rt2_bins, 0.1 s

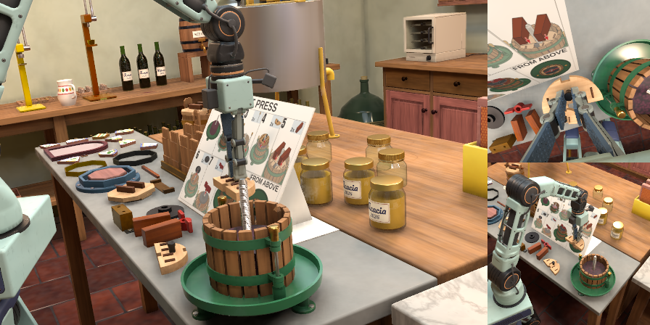R 467 175 181, 0 0 -100, 33 -94 0, 14. Base. Camera 426 -911 493, 5 96 -27, 99 -8 -9

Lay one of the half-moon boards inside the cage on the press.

0 136 116 138 128 128 130 255 128 128 128
